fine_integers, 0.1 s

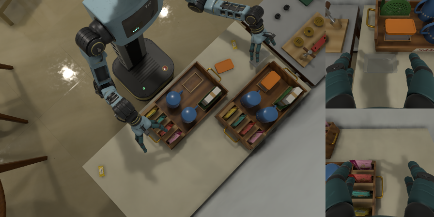R 517 -328 1003, 71 0 -71, 0 -100 0, 112, tips 18 -64 132, 19 65 131, -19 64 131, -19 -64 131. L 592 413 878, 67 -1 -74, -1 -100 0, 112, tips 19 66 131, 19 -66 131, -19 -67 131, -19 66 131. Base. Camera 569 -303 2021, -11 10 -99, 70 71 -1
51698,-32783,100314,28999,27,12022,11170,1848,-6407,13158,1857,6458,13122,-1857,6364,13129,-1857,-6416,13128,59200,41270,87784,29262,-133,11330,11170,1885,6626,13116,1857,-6643,13134,-1857,-6651,13133,-1857,6575,13124,0,0,0

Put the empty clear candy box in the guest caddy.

51715,-32767,100310,28998,29,12019,11170,1849,-6435,13155,1857,6474,13126,-1857,6371,13123,-1857,-6348,13090,59910,41123,84140,29272,-132,11341,11170,1880,6622,13120,1857,-6636,13139,-1857,-6645,13138,-1857,6568,13129,-3,-4,1
